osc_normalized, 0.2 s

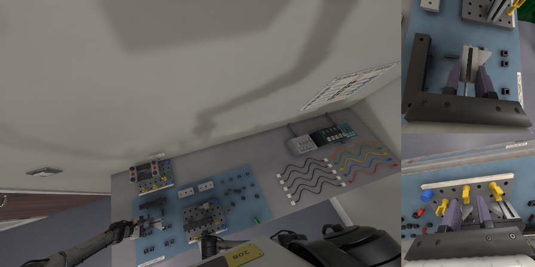R 18 6 114, 0 1 -100, -3 100 1, 32. L 175 297 90, -11 -73 -67, -99 9 6, 30. Base. Camera 218 -19 1011, 41 -13 -90, -30 -95 0

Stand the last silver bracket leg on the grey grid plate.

[-0.028, -0.294, -0.016, -0.012, 0.006, 0.054, 0.33, 0.006, -0.075, 0.022, 0.157, -0.016, 0.173, 1.00, 0.000, 0.000, 0.000]
